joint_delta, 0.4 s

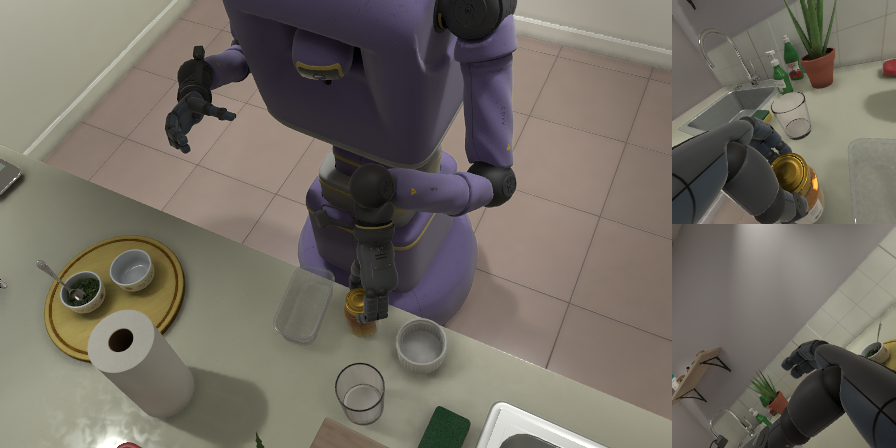R joints -2 11 -8 137 -125 33 -128, 424 -97 225, 24 97 9, 96 -25 14, 83, tips 17 -11 104, 26 92 107, 7 92 107. L joints 31 22 -20 117 -2 -105 75, 535 270 83, 23 -19 -95, -62 -78 1, 43, tips 16 -9 106, 26 -68 106, 7 -68 106. Torso joints 312. Camera 932 566 1028, -45 -36 -82, -51 86 -10

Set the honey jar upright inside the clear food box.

R500500500500500500500500 L574477499515508416474485t503475496i500517495m500510498
